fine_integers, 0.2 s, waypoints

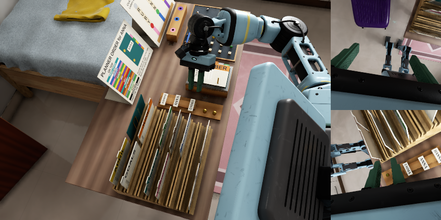R 466 -332 207, -7 61 -79, 94 -22 -26, 22. L 370 224 389, 0 0 -100, 0 -100 0, 110. Base. Camera 356 151 1036, 20 -40 -89, -95 -29 -9
46583,-33193,20660,-20499,-14872,-4240,2200,36950,22439,38913,-31413,-25,-23,11000,0,0,0

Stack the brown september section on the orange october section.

49071,-28224,20598,-20205,-18003,-4118,2200,36973,22453,38869,-31423,-26,-21,11000,3,4,4
